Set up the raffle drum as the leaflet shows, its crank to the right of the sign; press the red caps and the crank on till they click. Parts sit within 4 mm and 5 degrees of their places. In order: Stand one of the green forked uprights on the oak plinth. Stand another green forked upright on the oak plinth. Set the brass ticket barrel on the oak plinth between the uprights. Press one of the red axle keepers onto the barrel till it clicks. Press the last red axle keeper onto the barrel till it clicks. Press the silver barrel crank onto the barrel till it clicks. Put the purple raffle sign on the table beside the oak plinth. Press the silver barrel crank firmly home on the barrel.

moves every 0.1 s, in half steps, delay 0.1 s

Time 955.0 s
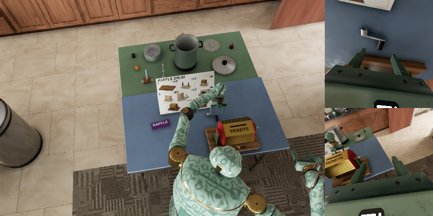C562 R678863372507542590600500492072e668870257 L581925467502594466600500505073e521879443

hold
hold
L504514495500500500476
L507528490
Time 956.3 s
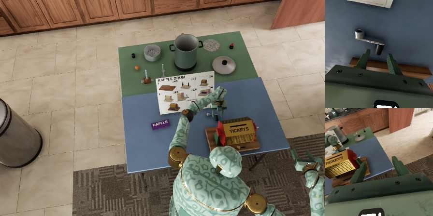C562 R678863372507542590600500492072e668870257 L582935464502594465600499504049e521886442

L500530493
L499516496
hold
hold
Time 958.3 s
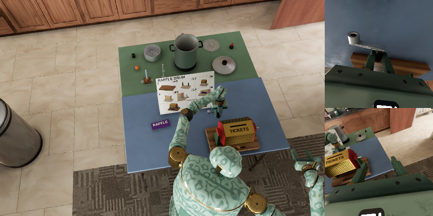C562 R675862375503540592600495498048e669869258 L582927463504593463599501511021e520882443

R444488549511470477500 L503460498489464506500
R434486556513464473500 L504452495489458506500
R426486562516460471500 L504446495489452508500
R422484565516458468500 L505444496487450510500
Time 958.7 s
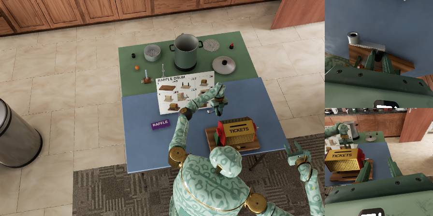C562 R661859387487532594595476522048e675867268 L583917462511590458591508540021e518879444

R422486565516458468500 L505444496484450509500
R422486565518458467500 L505442496484450509500
R420486564516458468500e525482584 L505442496486448508500
R421486561516458468500 L505442496486448508500
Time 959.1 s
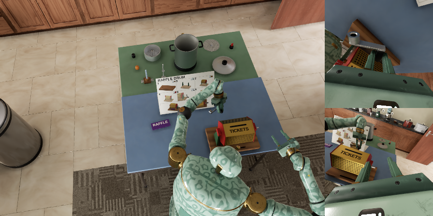C562 R645857401465527590575451544048e681864285 L585906462522586455569519569021e517877444

R421486561516456468500 L503444498486448508500
R422490563516456468500 L504444499487450510500
R424490561516458468500 L504444499487450510500e488488504
R422488560518458467500 L504442499486448508500e488488504
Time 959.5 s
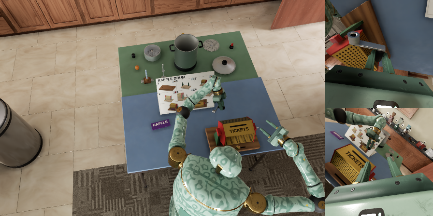C562 R628855414445528578545431557048e683862307 L586894462533584457538530587021e514876445

R422488560518458467500 L504442499486448508500
R424490559516458468500 L504444499486450508500
R427492556516460468500 L504448499486452508500
R432492553516462471500 L503450500488454507500e494486502
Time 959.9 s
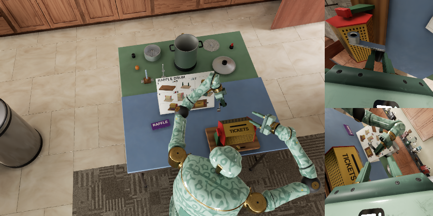C562 R610852428429535560505416555048e677860331 L587881462544582463498542591021e513874445

R437492549514466472500 L503454500488458507500e494484502
R443494544512470476500 L502458499490464507500
R450498540512474479500 L502464499492468506500
R453504534507482485500 L502468499492472503500
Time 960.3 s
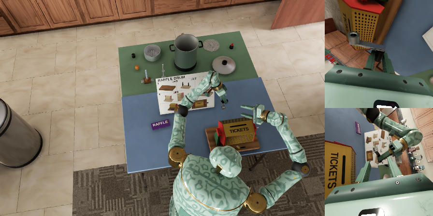C562 R600852437423542549482413547048e667857348 L587874462549582469475547585021e512871445

R456510528504490492500 L502472499492476503500
R464514522e477496527 L502476499495480504500
R473514515502500499500 L502480499495484504500
R486508508 L500488500498490501500
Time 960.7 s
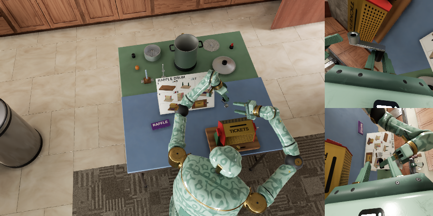C562 R592855442423544546477413544048e662855355 L587869462551582473461550578021e513870445

R494502502
L499500498500500500500
hold
hold
hold
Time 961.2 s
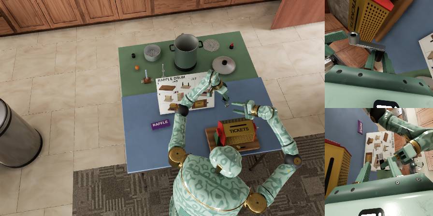C562 R591855442423544546477413544048e661856355 L587868463551582474460550577021e513870445

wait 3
R485504506
R469510515500498500500
R463516520
R464516519
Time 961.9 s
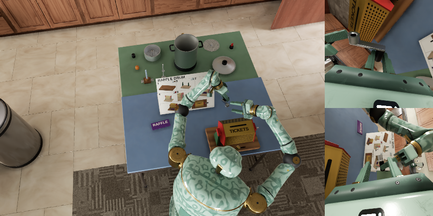C562 R587857445423544545476414544048e658856359 L587868463551582474460550577021e513870445

R473512515
R480510510
R488506504
R496502501500500500500
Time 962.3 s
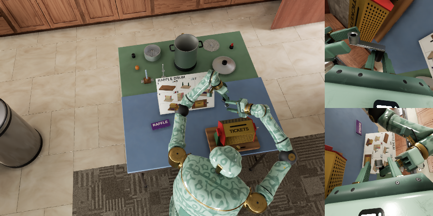C562 R582859448423544545476414544048e655857361 L587868463551582474460550577021e513870445

hold
hold
R499498498500500500460
R499498498500500500460
R499498498500500500460
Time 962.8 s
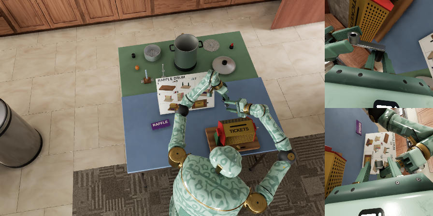C562 R582860448422544545476414544021e655857362 L587868463551582474460550577021e513870445

R499498498500500500479
hold
hold
L499498498500500500517
hold
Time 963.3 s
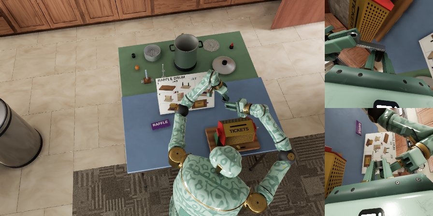C562 R582860448422544545477414545020e655857362 L587868463552582474460550577026e513870445

hold
hold
R510498497499500498500 L494488502
R527500493493502498500 L480470507
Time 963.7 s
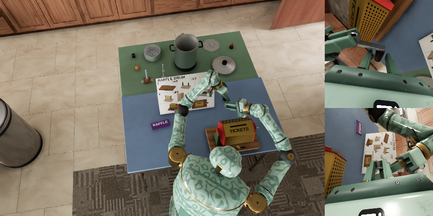C562 R582860448423545545476414545020e655857361 L587868463552582474460550577038e512869445

R546504488489506496500 L468448514500502500500
R558506484486508495500 L454430519502504499500
R570510483481508494500 L450438517509514496462
R579516482477508492500 L450460507517530490500
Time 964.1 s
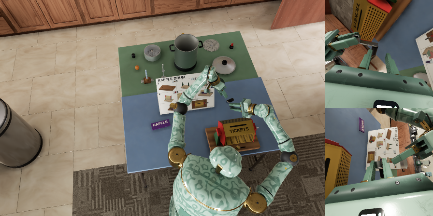C562 R594861445426552543476420555020e659855357 L579856466551582474464548580033e508858445

R587526480476510491500 L453482500524542485500
R592534479473510490500 L456492498527546483500
R593540478472512489500 L458494496527548483500
R592548479472512489500 L458496494527548483500
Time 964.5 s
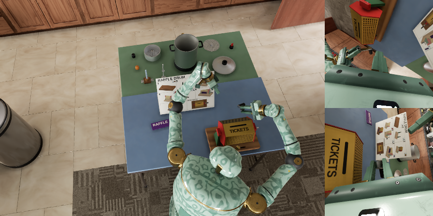C562 R611867442432563538475432569020e663852353 L570853467552581472493536593000e500856445

R589552479472512489500 L460498492527548483500
R589554479470512490500 L462500493527548483500
R586556479472512489500 L467502492527548483500
R581560478473510490500 L472506489529548481500
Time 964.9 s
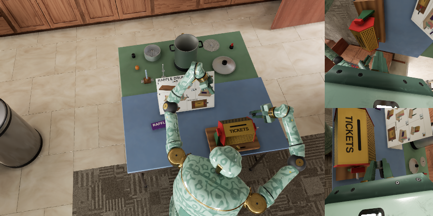C562 R630879438440575529478450584020e664852351 L562853465553580470530516594000e492857444

R573564481473510490500 L477510485527548480500
R565566484476510491500 L480514483527546480500
R555564487478508491500 L483516483527546480500
R545560487481508491500 L486516481526546478500
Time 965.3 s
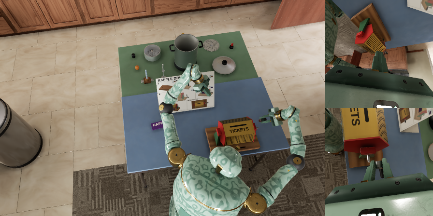C562 R647894434448584517482470594020e662855354 L557856462553578468564488576000e485860443

R536556488482508493500 L487516480528546477500
R526552488485506493500 L486518481529546479500
R506538491489504496500 L486518481527546480500
R484520492495502496500 L486518481527546480500
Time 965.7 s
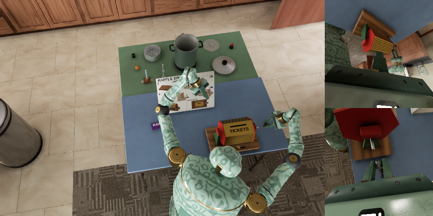C562 R652905432452587510485480597020e661859356 L555860459554576466580466550000e480864442

R470504493 L486518481526546478500
R468498494 L486518478528546477500
R476496495 L487520480528546477500
L489520478528546477500
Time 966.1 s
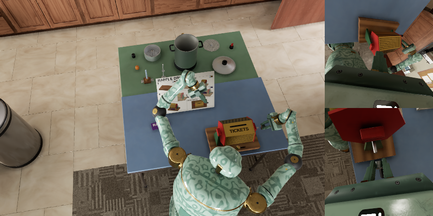C562 R646906431453588509485482597020e663859354 L552865454554575462582444508000e475868441

L492522476528544477500
L494522472527544475500
L494524472528544474500
L496524471528544474500
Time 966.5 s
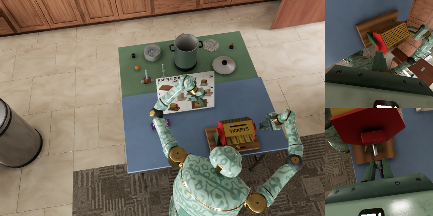C562 R646906431453588509485482597020e663859354 L550870449555573459567432469000e470872439

L498518477520534480500
L499508488510516490500
hold
hold
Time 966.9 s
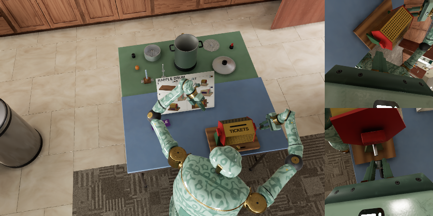C562 R646906431453588509485482597020e663859354 L550873446555572458555431453000e468874438

L498510487512518489500
L497520475522536479500
L496524471527544475500
L496524471527544473500
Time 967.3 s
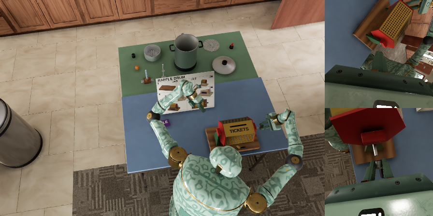C562 R646906431453588509485482597020e663859354 L550875443555571456539432438000e465876436

L497526470527544473500
L497528470527544473500
L503530468527542473500
L508534464527542473500
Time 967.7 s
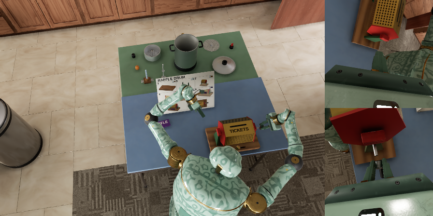C562 R646906431453588509485482597020e663859354 L549881437555569453502442418000e462879434

L514538462527542473500
L519542461526542471500
L522544459526542468500
L524546458525542469500
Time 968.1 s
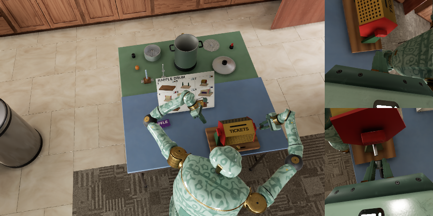C562 R646906431453588509485482597020e663859354 L554891428554567449461466414000e461883433

L524544458524540472500
L523542461523536473500
L521536467519532476500
L519534471517528480500
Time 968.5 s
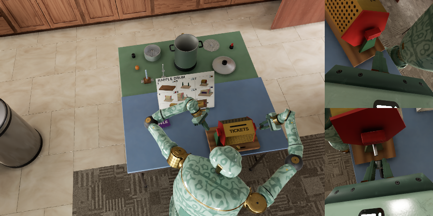C562 R646906431453588509485482597020e663859354 L558900421553565446437487423000e463888432

L522538479512520486500
L526540488507512490500
L526538495504506495500
L522530499
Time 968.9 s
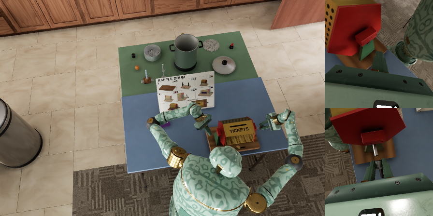C562 R646906431453588509485482597020e663859354 L563908417552564444427500432000e467893433

L513516500
hold
hold
hold
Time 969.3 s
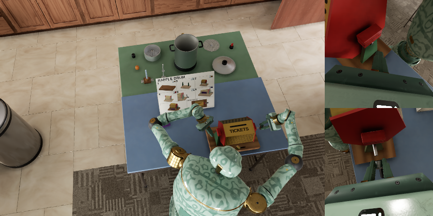C562 R646906431453588509485482597020e663859354 L566911417552564444426500432000e468895433

R489500496498500501500 L514500502
R478502494498498504500e500496497 L528500504500500497500
R481502494 L524498502
R486498495
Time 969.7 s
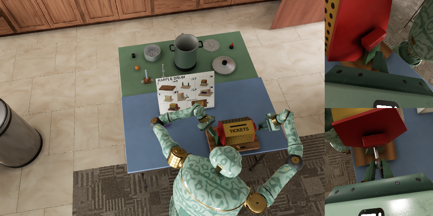C562 R643907430451587508485482597020e663858353 L570911418552564444426501432000e472896435

R488496497
R488498497
R488498497
R486498498
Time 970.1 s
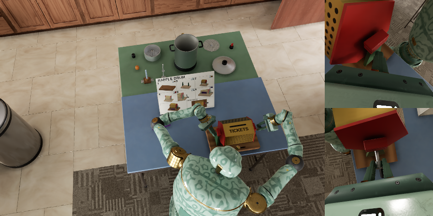C562 R640906429451587508485482597020e664858353 L570911418553564444426501432000e472896435

hold
hold
hold
hold
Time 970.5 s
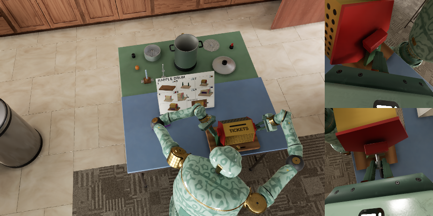C562 R640906429451587508485482597020e664858353 L570911418553564444426501432000e472896435

R493498498 L500500500
R486498498 L503500500
R485498496 L506498501
R488498497 L507498500
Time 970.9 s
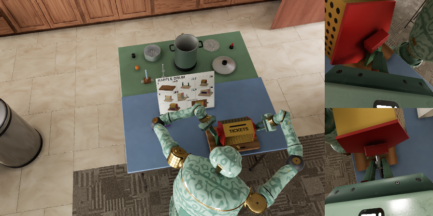C562 R638906429452587508485482597020e664858352 L570911418552564444426501432000e473896435

R486500498 L510498500
R483500497500500500500 L513498500
R482498496 L513498500
R480498497 L513498500
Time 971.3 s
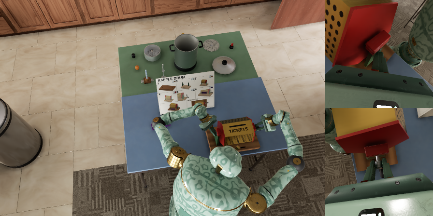C562 R638906429453588509485482597020e665857352 L571911418551564443426500433000e474896436

hold
L510498500
R489500498 L504498499
R496500498 L496498498
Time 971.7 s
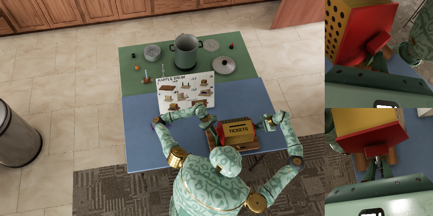C562 R638906429453588509485482597020e665857352 L571911418551564443426500433000e474896436

R508500501 L488498497
R518500501 L479498495
R518500501 L483500497
hold
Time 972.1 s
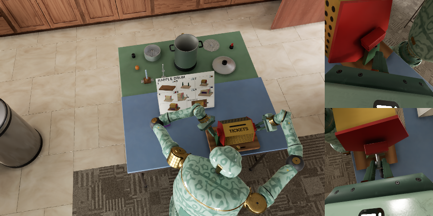C562 R641906430451587508485482597020e664858353 L568911418553564444426501432000e470895434

R502498499
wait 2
R503498500
R506498501
hold
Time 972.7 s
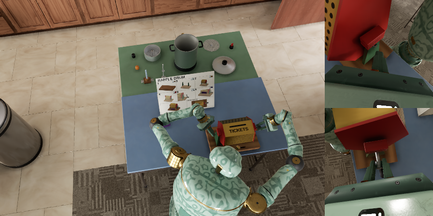C562 R641906430452587508485482597020e664858353 L568911418553564444427501432000e470896434

hold
hold
R502498499500500497500
R504496499
R502496499500500497500
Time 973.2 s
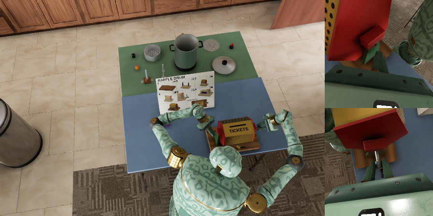C562 R642906430453588508485482597020e664858353 L568911418553564444426501432000e470896434

R495498496
R490498497
R488498497
R486498498 L499498498
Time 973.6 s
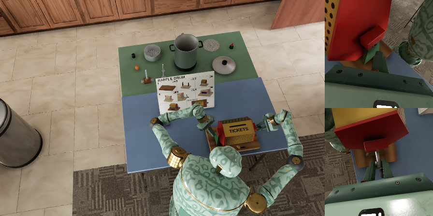C562 R641906430453588508484483597020e664857353 L568911418553564444426501432000e470896434

R488498497
R492498499
hold
hold
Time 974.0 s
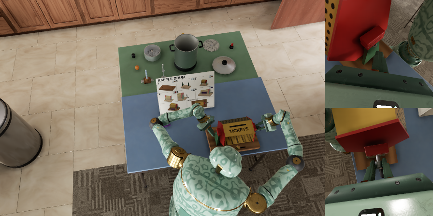C562 R639906429453588508484483597020e664857352 L568911418553564444426501432000e470895434

hold
R499498498 L502500499
R493498498 L509500498
R488498497 L517498500
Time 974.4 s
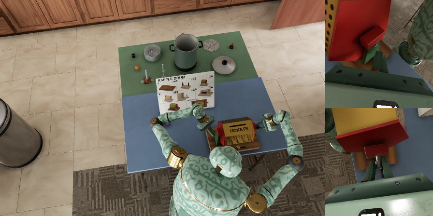C562 R638906429453588508485483597020e664857352 L568911418553564444426501432000e471896434

R486498498 L518498501
R485498496 L514498502
R481498494 L514498502
R476498495 L517498503
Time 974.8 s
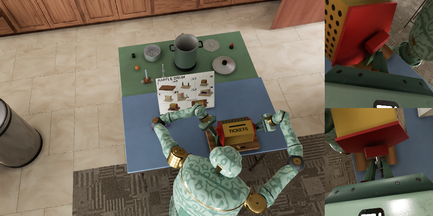C562 R637906429454588509485482597020e665857352 L570911418552564443426500433000e474896435

R475498496 L517498503
R473498497 L517498503502496496500
hold
R475500496
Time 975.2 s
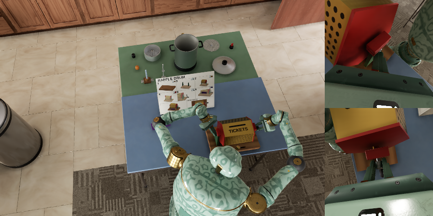C562 R637906429456589510485482597020e665857351 L571911418551564443426499433000e475896436

R482500496 L508498501
R493498498 L498500501
R506498498 L487500500
R518498501 L480498497
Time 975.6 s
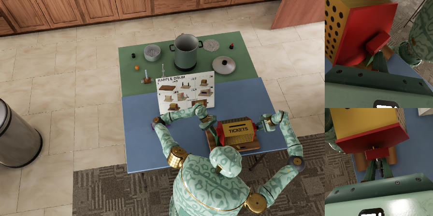C562 R637906429455589509485482597020e665857352 L570911418552564443426500433000e472896435

R518498501 L482498496
hold
L499500498
hold
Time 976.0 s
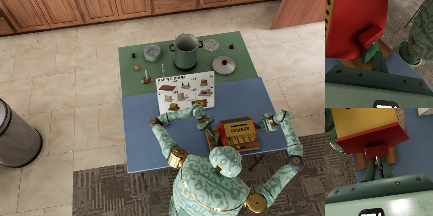C562 R640906429454588508485483597020e664857353 L568911418553564444427501432000e470895434

hold
hold
R500500497489500498500
R498500497478500497500
R493498498475500496500
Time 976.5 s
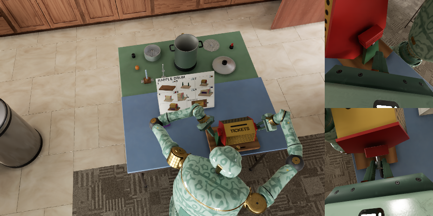C562 R639906429454589504485488598020e660856356 L568911418553564444427501432000e470896434

R493498498478500497500
R493498498486500498500
hold
hold
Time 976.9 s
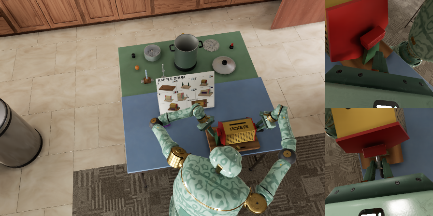C562 R638906429456589491485502599020e654856362 L568911418553564444427501432000e470896434

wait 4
R497496500
hold
hold
hold
R500498500
hold
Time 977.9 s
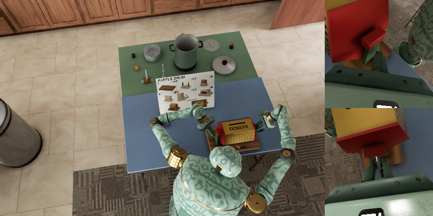C562 R638906429456589491484502599020e654856362 L568911418553564444427501432000e470896434

hold
hold
hold
R500498500497500500500
hold
